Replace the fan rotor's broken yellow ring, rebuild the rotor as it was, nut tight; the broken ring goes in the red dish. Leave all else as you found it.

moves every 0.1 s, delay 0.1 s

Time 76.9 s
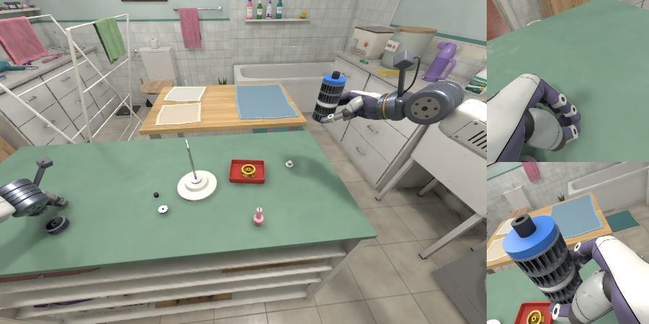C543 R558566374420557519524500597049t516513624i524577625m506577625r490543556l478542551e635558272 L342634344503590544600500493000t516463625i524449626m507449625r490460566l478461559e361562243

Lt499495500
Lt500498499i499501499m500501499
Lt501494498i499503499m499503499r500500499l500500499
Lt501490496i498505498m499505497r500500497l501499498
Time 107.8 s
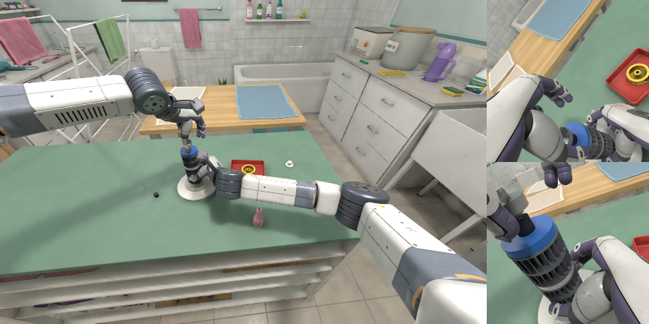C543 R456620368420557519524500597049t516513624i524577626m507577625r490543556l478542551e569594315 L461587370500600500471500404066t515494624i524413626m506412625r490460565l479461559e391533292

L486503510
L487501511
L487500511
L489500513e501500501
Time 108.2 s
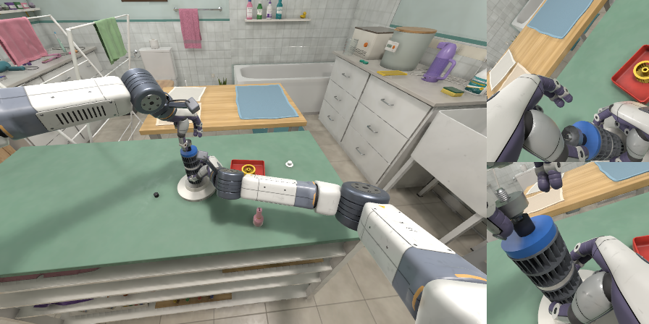C543 R456620368420557520524500597049t516513624i524577626m507577625r490543556l478542551e569594315 L457589373500600500471500404067t516495624i524413626m506412625r490460566l479461559e390535292

L492500516t497496500e505499504
L499500517t497494500
L505500517t498492500
L512500513t500491501
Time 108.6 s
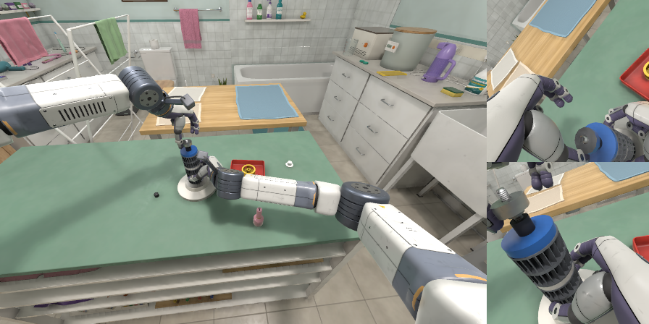C543 R456620368420557520524500597049t516513624i524577626m507577625r490543556l478542551e569594315 L454589378500600500472500404071t514499624i524413626m506412625r490460566l479461559e392535293

L516500508t503492501
L518500501t506493501
L518501495t508496501
L515501488t510500501
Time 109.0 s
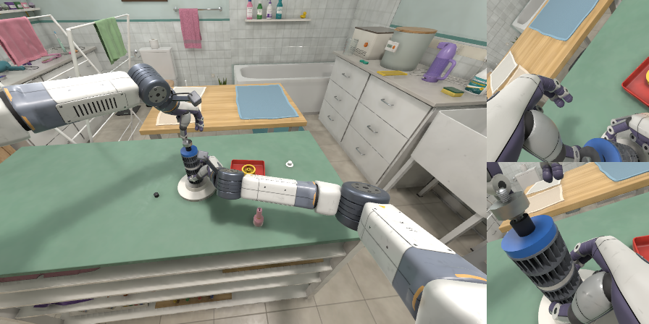C543 R456620368420557519524500597049t516513624i524577626m507577625r490543556l478542551e569594315 L458588382500600500471500404061t508489624i524413626m506412625r490460566l479461559e396535296

L510502484t510506500
L502502482t509511500
L494502483t504513500
L488502487t500513500
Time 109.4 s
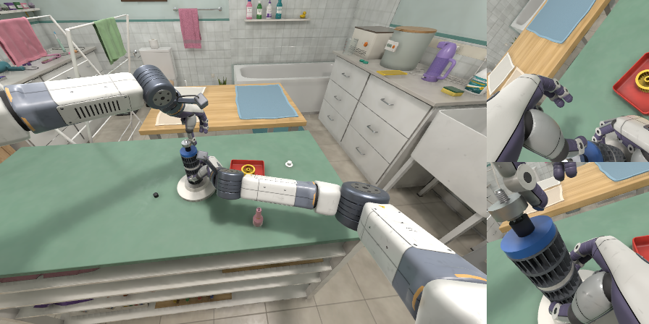C543 R456620368420557519523500597049t516513624i524577626m507577625r490543556l478542551e569594315 L462588377500600500471500404057t520484624i524413626m506412625r490460566l479461559e395534295

L484501493t497510499e488499490
L484500500t496506499e492499493
L486500506t495502499e495501496
L489501511t495500500e500502501
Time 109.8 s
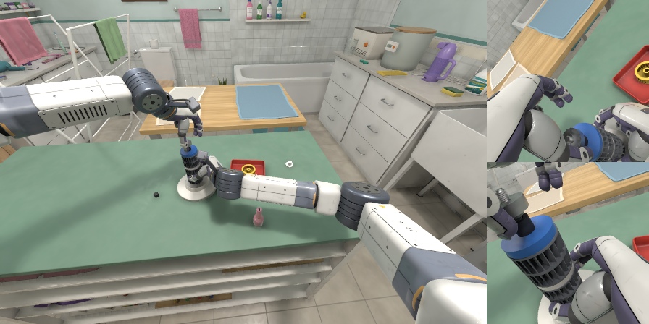C543 R456620368420557520524500597049t516513624i524577626m507577625r490543556l478542551e569594315 L457588374500600500472500404070t520498624i524413626m506412625r490460566l479461559e391534292

L493501515t495497500
L499501516t496496500
L506500515t498494500
L512500512t500494501
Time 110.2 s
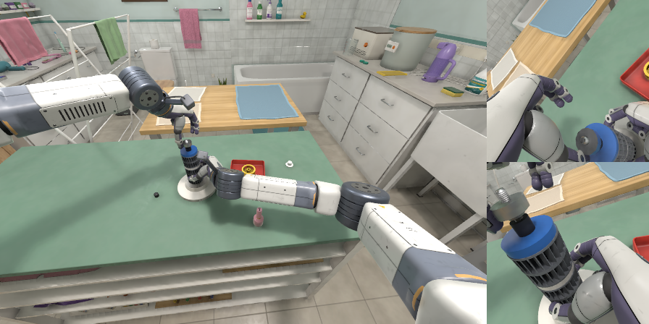C543 R456620368420557520524500597049t516513624i524577626m507577625r490543556l478542551e569594315 L454589378500600500472500404072t514499624i524413626m506412625r490460566l479461559e392535293

L516500508t502494501
L518500501t505494501
L518501495t509495501
L516501489t512498501
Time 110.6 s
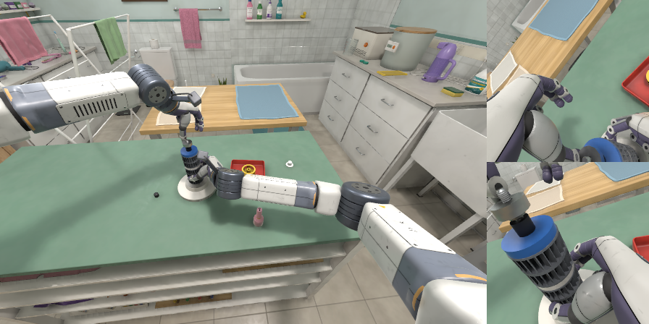C543 R457620368420557519524500597049t516513624i524577626m507577625r490543556l478542551e569594315 L458589382500600500471500404065t506493624i524413626m506412625r490460566l479461559e396535296

L512502484t513503501
L504503481t513509501
L495503482t508513500
L488502487t502513500e488496489
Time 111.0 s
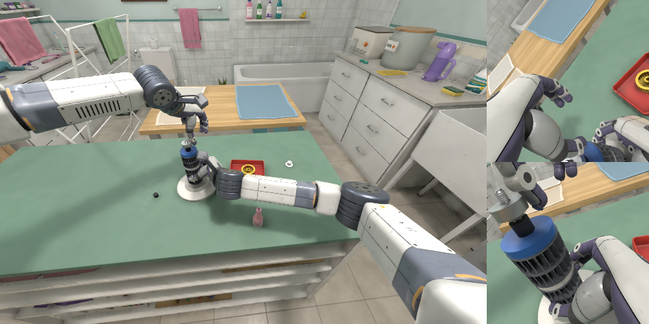C543 R456620368420557519523500597049t516513624i524576626m507577625r490543556l478542551e569594315 L462588377500600500471500404056t520484625i524413626m506412625r490460566l479461559e395534296

L484501493t498510499
L484500500t496506499
L485501506t494503499
L489501511t495499500
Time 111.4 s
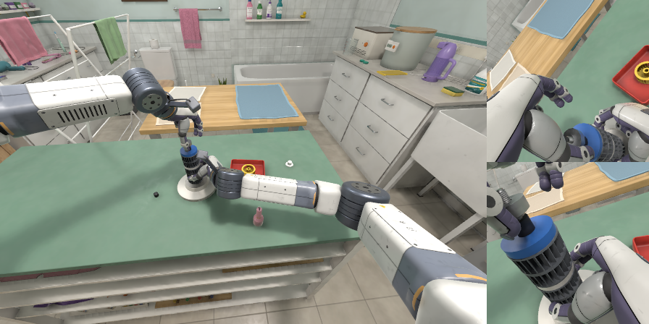C543 R456620368420557519524500597049t516513624i524577626m507577625r490543556l478542551e569594315 L457588374500600500472500404070t521498624i524413626m506412625r490460566l479461559e391533292

L493501514t494496501
L500500516t496495501
L506500516t497493501
L511500513t499491501
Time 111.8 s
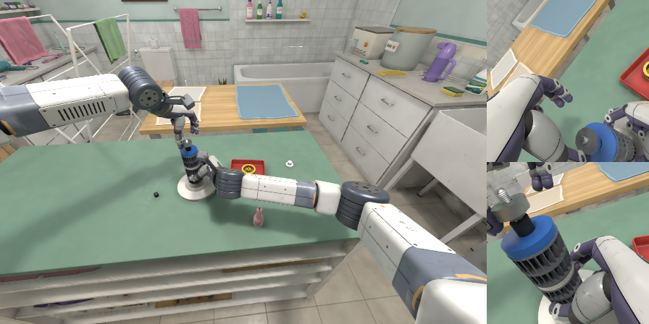C543 R456620368420557520524500597049t516513624i524577626m507577625r490543556l478542551e569594315 L454589378500600500472500404073t514501624i524413626m506412625r490460566l479461559e392535293

L516501508t502490501
L518501501t505491500
L518501495t508493500
L515501489t510498500
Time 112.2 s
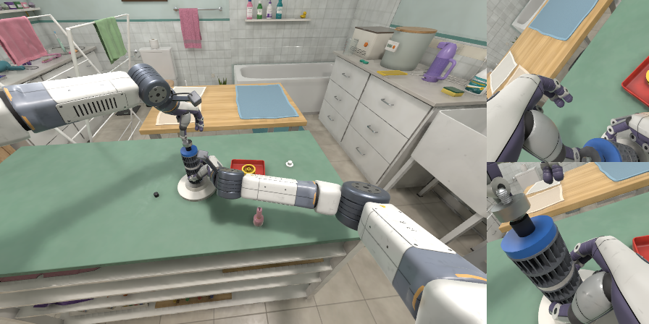C543 R457620368420557519524500597049t516513624i524577626m507577625r490543556l478542551e570594315 L458588382500600500471500404063t507491624i524413626m506412625r490460566l479461559e396535296

L511502484t511504501e498494497
L503502482t510510501e493494493
L495503483t506514501e489496491
L488502487t501514500
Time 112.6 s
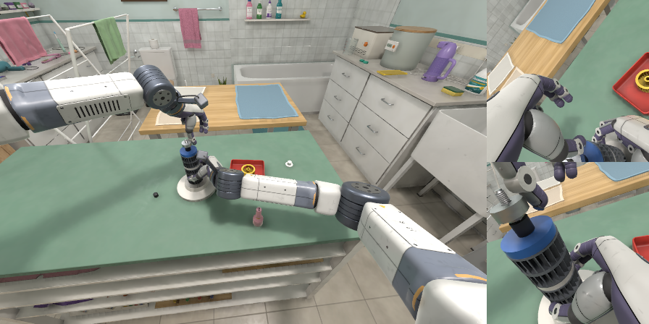C543 R456620368420557519523500597049t516513624i524577626m507577625r490543556l478542551e569594315 L462588376500600500471500404057t521485624i524413626m506412625r490460566l479461559e394533295

L484502493t497512500
L482501496t495508499
L482501497t494504500
L485501497t495499500
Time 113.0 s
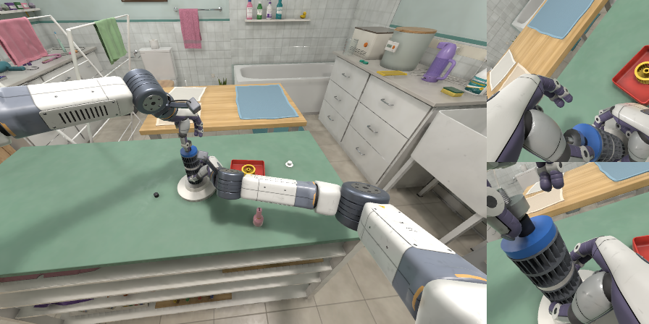C543 R456620368420557519524500597049t516513624i524577626m507577625r490543556l478542551e569594315 L457589374500600500472500404071t520498624i524413626m506412625r490460566l479461559e391534292

Lt497496500
Lt498495500
Lt499496500
hold
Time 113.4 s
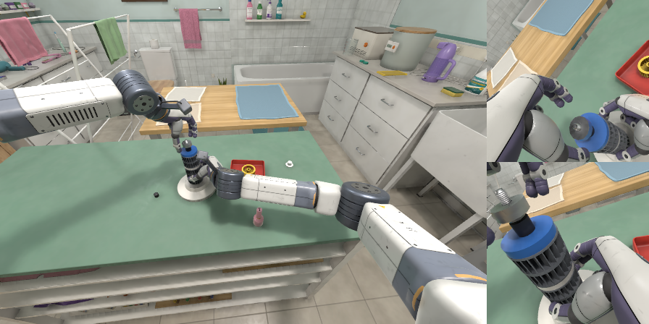C543 R456620368420557519524500597049t516513624i524577626m507577625r490543556l478542551e569594315 L453589373500600500471500404068t515496624i524413626m506412625r490460566l479461559e388535290

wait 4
L499501501
hold
hold
hold
L511500498
L520500496
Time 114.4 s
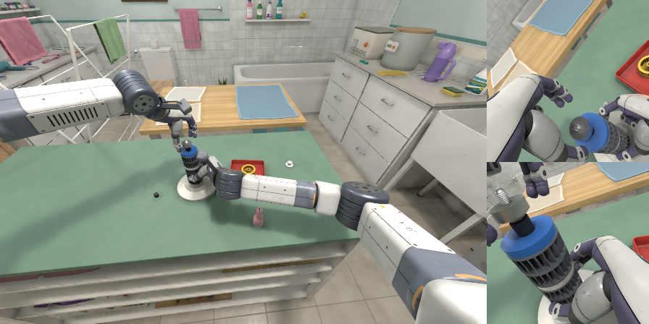C543 R456620368420557519524500597049t516513624i524577626m507577625r490543556l478542551e569594315 L453589373500600500471500404066t515494624i524413626m506412625r490460566l479461559e388535290

L515500500
L501500506
L489500511e500498499
L487500512
